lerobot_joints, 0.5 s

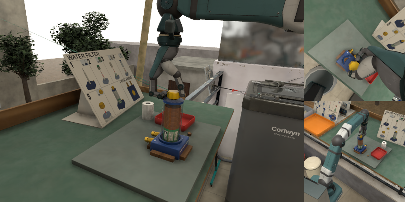R joints 6 29 59 92 2, 573 -37 187, -60 8 -80, 79 -11 -61, 26, tips 13 30 125, 23 69 96, 4 72 101. Torso joints 572. Base. Camera 477 495 351, 28 -90 -32, -95 -31 4
{"j1.pos": 5.9, "j2.pos": 28.7, "j3.pos": 59.4, "j4.pos": 92.2, "j5.pos": 1.9, "grip.pos": 27, "thumb_x.pos": 13.5, "thumb_y.pos": 29.9, "thumb_z.pos": 124.6, "index_x.pos": 22.8, "index_y.pos": 68.9, "index_z.pos": 96.2, "middle_x.pos": 4.3, "middle_y.pos": 72.2, "middle_z.pos": 101.0, "t1.pos": 571.6, "forward.pos": 0.0, "left.pos": 0.0, "turn_left.pos": 0.0}

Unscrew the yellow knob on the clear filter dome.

{"j1.pos": 2.5, "j2.pos": 28.3, "j3.pos": 60.1, "j4.pos": 91.7, "j5.pos": -58.3, "grip.pos": 11, "thumb_x.pos": 13.3, "thumb_y.pos": 41.8, "thumb_z.pos": 121.5, "index_x.pos": 22.7, "index_y.pos": 68.4, "index_z.pos": 96.0, "middle_x.pos": 4.5, "middle_y.pos": 70.6, "middle_z.pos": 101.0, "t1.pos": 571.5, "forward.pos": 0.0, "left.pos": 0.0, "turn_left.pos": 0.0}
